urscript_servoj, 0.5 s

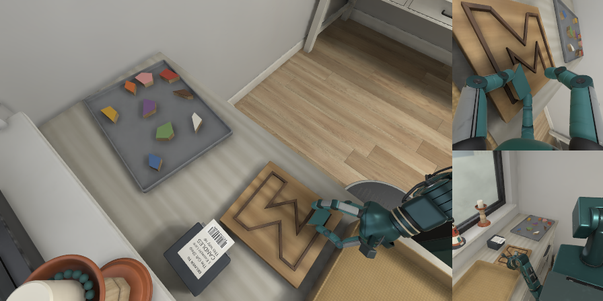R joints -67 21 120 3 -96 95, 350 432 68, 75 26 -60, 56 -74 38, 57, tips 0 -35 153, 36 21 152, -29 17 153. Torso joints 521. Base. Camera 431 708 677, 33 -35 -88, -72 -69 0
servoj([-1.1723, 0.3726, 2.0969, 0.0591, -1.6815, 1.6616])
rq_move(157)
set_thumb([0.000, -0.035, 0.153])
set_index([0.036, 0.021, 0.152])
set_middle([-0.029, 0.017, 0.153])
set_torso([0.521])
set_base([0.000, 0.000, 0.0000])

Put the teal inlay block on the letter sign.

servoj([-1.1719, 0.3622, 2.0911, 0.0596, -1.6660, 1.6602])
rq_move(182)
set_thumb([0.000, -0.032, 0.152])
set_index([0.037, 0.021, 0.152])
set_middle([-0.025, 0.014, 0.152])
set_base([0.000, 0.000, -0.0002])
